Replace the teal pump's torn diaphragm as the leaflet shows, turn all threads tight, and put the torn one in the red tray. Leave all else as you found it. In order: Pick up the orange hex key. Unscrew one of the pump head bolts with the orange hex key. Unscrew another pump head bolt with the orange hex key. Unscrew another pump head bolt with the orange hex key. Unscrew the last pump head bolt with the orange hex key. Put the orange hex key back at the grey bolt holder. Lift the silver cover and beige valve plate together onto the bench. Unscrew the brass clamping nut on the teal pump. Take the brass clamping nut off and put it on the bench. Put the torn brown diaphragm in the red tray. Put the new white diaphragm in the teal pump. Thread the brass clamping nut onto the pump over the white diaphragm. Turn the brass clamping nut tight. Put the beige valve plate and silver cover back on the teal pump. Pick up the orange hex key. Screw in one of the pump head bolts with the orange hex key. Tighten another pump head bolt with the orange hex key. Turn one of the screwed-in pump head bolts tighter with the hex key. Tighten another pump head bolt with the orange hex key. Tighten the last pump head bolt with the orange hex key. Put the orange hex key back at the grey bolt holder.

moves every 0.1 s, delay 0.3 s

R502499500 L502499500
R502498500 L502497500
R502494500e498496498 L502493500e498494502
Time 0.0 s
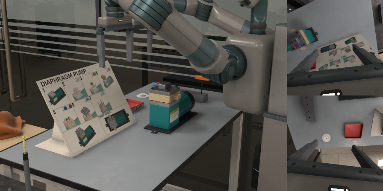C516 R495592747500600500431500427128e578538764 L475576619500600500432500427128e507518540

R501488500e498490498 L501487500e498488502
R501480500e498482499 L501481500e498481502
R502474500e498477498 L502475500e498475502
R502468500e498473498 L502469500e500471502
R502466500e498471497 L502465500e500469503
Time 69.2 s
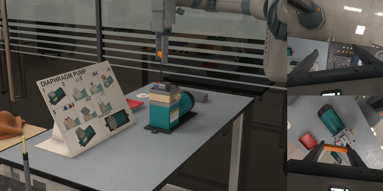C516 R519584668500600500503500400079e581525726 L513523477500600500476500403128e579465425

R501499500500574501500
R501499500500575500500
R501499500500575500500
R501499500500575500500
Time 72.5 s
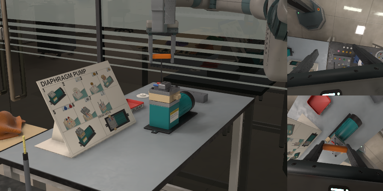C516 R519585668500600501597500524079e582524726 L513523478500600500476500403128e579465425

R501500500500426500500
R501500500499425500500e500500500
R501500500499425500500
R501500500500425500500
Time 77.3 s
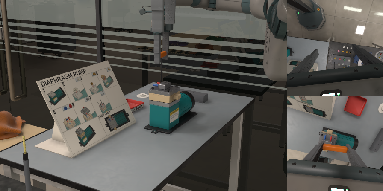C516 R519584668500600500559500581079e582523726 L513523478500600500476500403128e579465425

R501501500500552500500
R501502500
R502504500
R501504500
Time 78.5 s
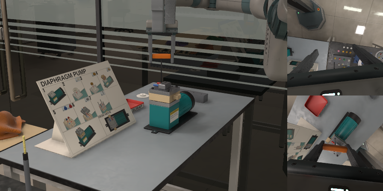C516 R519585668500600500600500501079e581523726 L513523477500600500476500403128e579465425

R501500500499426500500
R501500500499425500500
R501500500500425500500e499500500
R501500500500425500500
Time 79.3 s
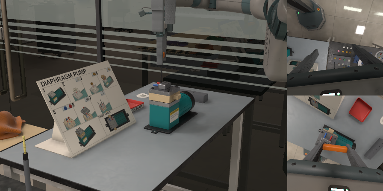C516 R519585668500600500500500600079e581523726 L513523477500600500476500403128e579465425

R501500500500425500500
R501500500500425500500
R501500500500425500500e499500500
R501500500500425500500
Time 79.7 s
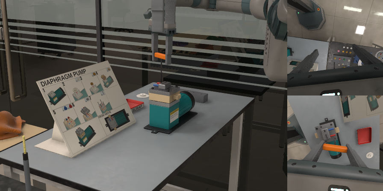C516 R519585668500600501426499567079e581523726 L513523477500600500476500403128e579465425

R501500500500425500500
R501500500500425500500
R501500500500425500500e499500500
R501500500500425500500
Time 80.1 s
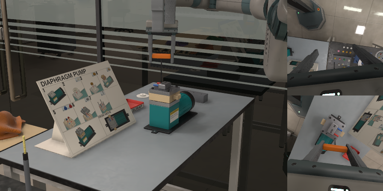C516 R519585668500600500400500491079e581524726 L513523477500600500476500403128e579465425

R501500500500425500500
R501500500500425500500
R501500500500425500500
R501500500500425500500e498500499
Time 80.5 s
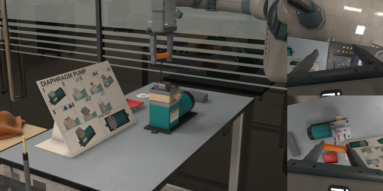C516 R519585668500600500439500421079e582524726 L513523477500600500476500403128e579465425

R502500500500425500500
R502499500500429500500
R502495500500448500500
R504488499500472500500
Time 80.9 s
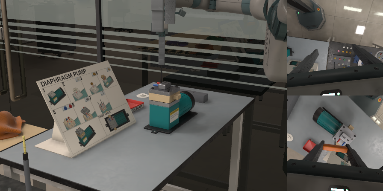C516 R519585668500600500517500401079e581524726 L513523477500600500476500403128e579465425

R516480491500496500500
R531478482500512500500e505487502
R543493474500521500500
R547510472500526500500
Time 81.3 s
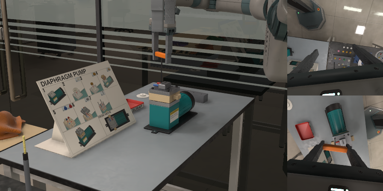C516 R520583668500600500557500418079e582523726 L513523478500600500476500403128e579465425

R536517479499539499500
R521513488499553499500
R508505496499564499500e501500500 Le498499502
R503501499499568500500e500499500
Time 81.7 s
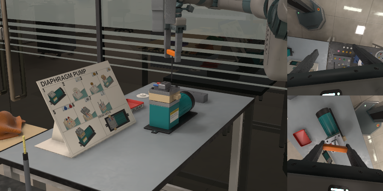C516 R533583660499600501533501406079e584523727 L513523477500600500476500403128e579465425

R502499500500570500500
R501499500500570500500e500498499
R501499500500570500500
R501499500500570500500
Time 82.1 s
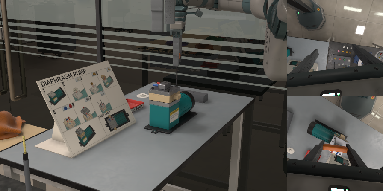C516 R535584659500600500462500407079e585523727 L513523478500600500476500403128e579465425

R501499500500571500500
R501499500500571501500e501499501
R501499500500571501500
R501499500500570501500e500497500
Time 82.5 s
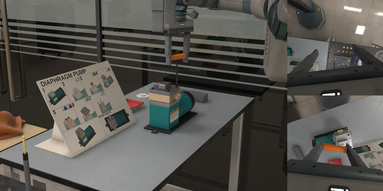C516 R535584659500600500408501460079e584522727 L513523477500600500476500403128e579465425

R502499501499571500500
R501500501499571500500
R501500501500571500500e500498500
R501500500500571500500
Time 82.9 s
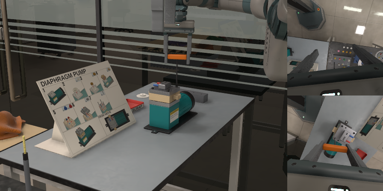C516 R535584659500600500407500536079e585522727 L513523478500600500476500403128e579465425

R501499500500570500500
R502499500500570500500e499497500 Le498499502
R502499500500571500500
R502499500500571500500
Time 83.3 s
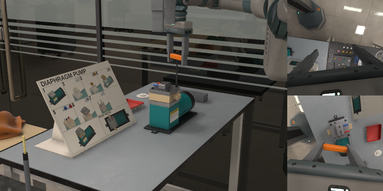C516 R535584659500600500460500591079e585521727 L513523478500600500476500403128e579465425

R501499500500571500500
R501499500500571500500e499496499
R501499500500571500500
R501499500500571500500
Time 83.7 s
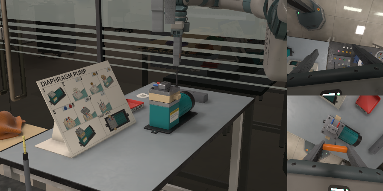C516 R535584659500600500536500593079e585521728 L513523478500600500476500403128e579465425

R501498500500570500500
R502499500500567500500
R502499500500549500500
R502499500500528500500
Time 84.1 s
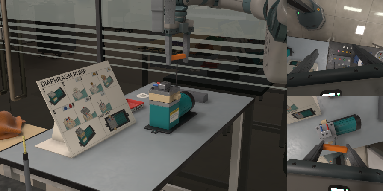C516 R535584659500600500591500541079e585520727 L513523477500600500476500403128e579466426

R501499500
hold
R501500500500501500500
hold
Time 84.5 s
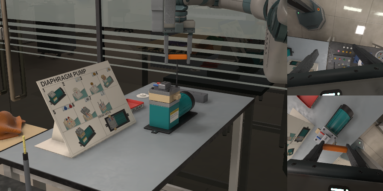C516 R535584659500600500600500500079e585520727 L513523478500600500476500403128e579466426

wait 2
R501500501
R501501501
R501504501
R501506501
R501505500
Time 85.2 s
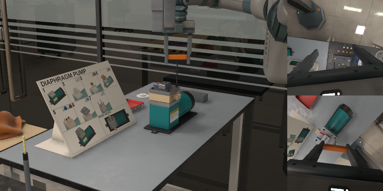C516 R535584659500600500600500499079e585520727 L513523478500600500476500403128e579466426

hold
hold
hold
R501500500500478500500
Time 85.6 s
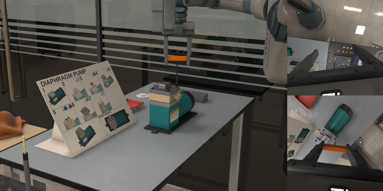C516 R535586659500600500600500499079e585521728 L513523478500600500476500403128e579466426

R501500500500457500500
R501500500500438500500
R501500500500432500500e499502500
R501500500500429500500
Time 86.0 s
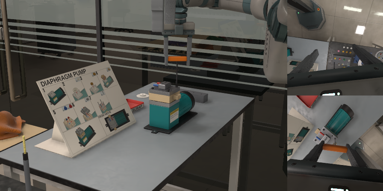C516 R535586659500600500599500517079e585522727 L513523477500600500476500403128e579466426

R501500500500429500500
R501500500500428500500e501501500
R501500500500428500500
R501500501499428500500
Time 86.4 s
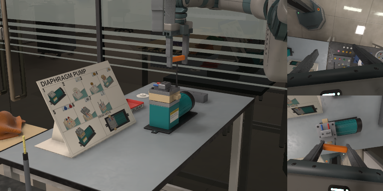C516 R535586659500600501560499580079e585522727 L513523478500600500476500403128e579465425

R501500501499429500500e502500501
R501500501499429500500
R501500500500429501500
R501500500500428501500
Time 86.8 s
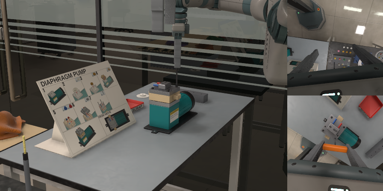C516 R535586659500600500485500599079e585523727 L513523477500600500476500403128e580466426

R501500500500428500500
R501500500500428500500e498502499
R501500500500429500500
R501500500500429500500
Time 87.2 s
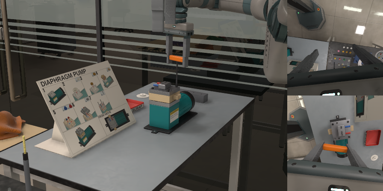C516 R535586659500600500420500559079e585523728 L513523477500600500476500403128e579466426

R501500500500428500500e499500500 Le498499502
R501500500500428500500
R501500500500428500500
R501500500500429500500
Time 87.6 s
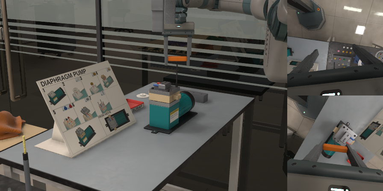C516 R535586659500600500401500485079e585524727 L513523477500600500476500403128e579465425

R501500500500429500500e499502500
R501500500500429500500
R501500500500428501500
R501500500500428501500e500501501
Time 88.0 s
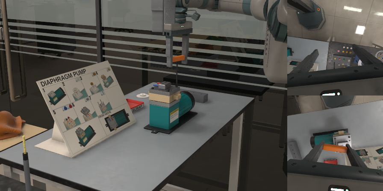C516 R535586659500600500441500419079e585524727 L513523477500600500476500403128e579465426

R501500500500428500500
R501500500500428500500
R501499500500432500500
R501497501500450500500e499499500
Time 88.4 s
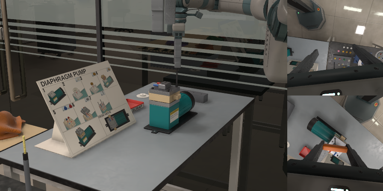C516 R535586659500600500516500401079e585524727 L513523477500600500476500403128e579466426

R501494500500476500500
R501493500500512501500
R501493500500542501500
R502496500500562501500e501495500
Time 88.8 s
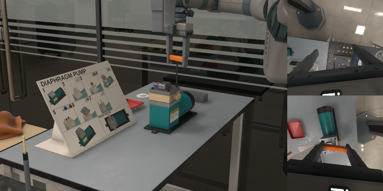C516 R535586659500600500569500428079e585525727 L513523478500600500476500403128e579466426

R501499500500570500500
R501500500499573500500
R501500500499574500500
R501499500499574500500e500499500
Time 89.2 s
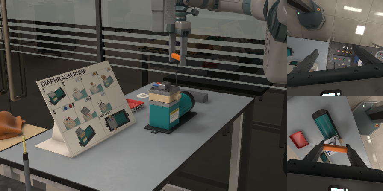C516 R535584659499600501522501403079e585523727 L513523477500600500476500403128e580466426

R501499500499574500500
R501499500500574500500
R502500500500575500500e500496500
R501499500500575500500
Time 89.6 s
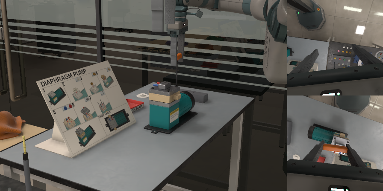C516 R535584659500600500444500417079e585523727 L513523478500600500476500403128e579465426

R501499500500575500500
R501498501499575500500
R501499501499574500500e501497500
R501499501500574500500
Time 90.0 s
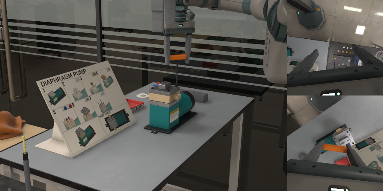C516 R535584659500600500401500484079e585522727 L513523477500600500476500403128e580466426

R501499500500574500500
R502499500500575500500
R501499500500575500500e500497500
R501499500500575500500
